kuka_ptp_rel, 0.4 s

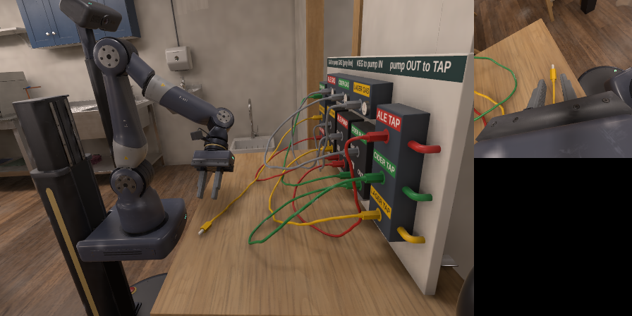R joints -3 11 112 -44 77 125, 330 -135 81, -16 -68 -71, -97 23 0, 31. Torso joints 352. Base. Camera 488 -757 404, -10 94 -34, 99 7 -10

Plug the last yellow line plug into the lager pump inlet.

PTP_REL {A1 2.95, A2 5.25, A3 -0.21, A4 -0.37, A5 -2.50, A6 4.60}
